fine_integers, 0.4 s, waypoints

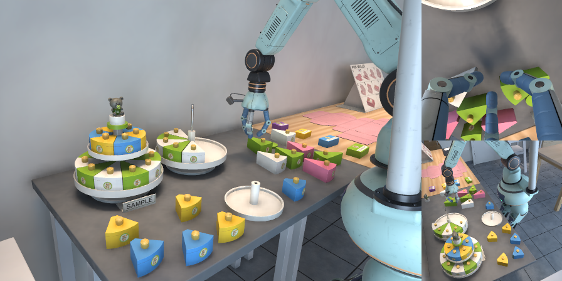R 450 -29 100, -1 1 -100, 39 -92 -1, 29, tips 0 -23 146, 20 11 146, -20 12 146. Base. Camera -232 819 455, 68 -65 -34, -67 -74 5
44979,-2902,10011,-30684,-6297,59,2940,0,-2261,14641,1968,1139,14626,-1962,1154,14645,0,0,0

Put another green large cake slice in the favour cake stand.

46029,-10833,8582,-30700,-6625,54,2920,0,-2166,14590,1929,1063,14643,-1865,1111,14593,-9,14,0
